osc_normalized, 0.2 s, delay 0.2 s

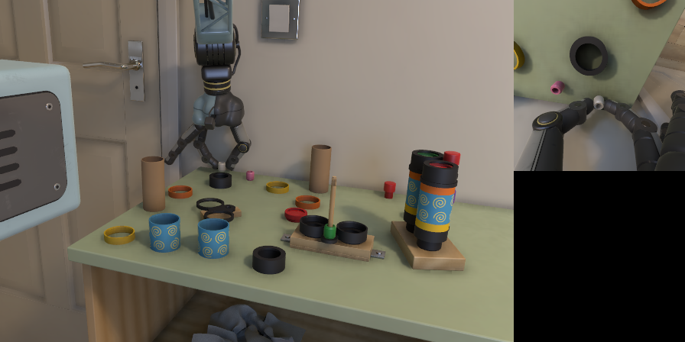R 957 246 814, 20 5 -98, -27 96 -1, 14, tips 0 -21 176, 30 120 161, 0 17 178, -30 121 161. Camera -14 -318 1144, 86 42 -30, 44 -90 3

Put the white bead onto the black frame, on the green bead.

[-0.157, -0.207, 0.114, 0.000, 0.000, 0.000, 1.00, 0.000, 0.000, 0.000, 0.000, -0.023, 0.015, 0.000, 0.000, 0.000, 0.000, -0.039, 0.023]
